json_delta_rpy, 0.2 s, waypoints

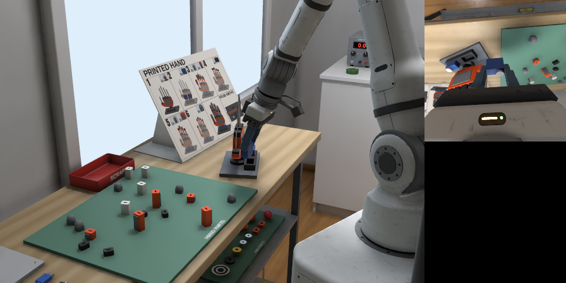R 528 -41 121, 29 17 -94, -42 91 3, 39. Base. Camera -359 812 600, 72 -59 -36, -64 -77 0

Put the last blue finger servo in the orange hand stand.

{"arm": {"position": {"x": 17.5, "y": -34.5, "z": -15.5}, "rotation": {"roll": 3.4, "pitch": -3.1, "yaw": 11.0}, "grip": 0.00}, "base": {"forward": 0.1, "left": 0.0, "turn_left": 0.0}}
